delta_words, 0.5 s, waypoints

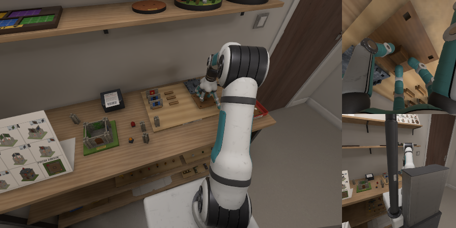R 210 665 710, -4 99 10, -94 0 -33, 37, tips 0 -27 146, 112 -37 130, 15 21 146, -16 22 146, -113 -36 129. Base. Head -18 49. Camera 717, 0 76 65, 100 0 0

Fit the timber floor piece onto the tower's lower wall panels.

R down 4 near 1 close 25t500506500i500500500m496495499r504495499l500500500 B500500500 E501500
